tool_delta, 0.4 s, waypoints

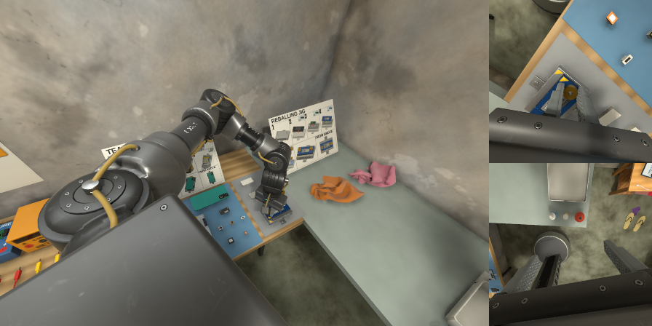R 563 265 -74, 0 100 0, 70 0 -72, 110. L 98 671 409, 0 100 -1, -83 0 56, 23. Base. Head 46 44. Camera 713, 0 70 72, 100 0 0

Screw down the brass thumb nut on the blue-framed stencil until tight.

R500500500 L498499499500500573477 B500500500
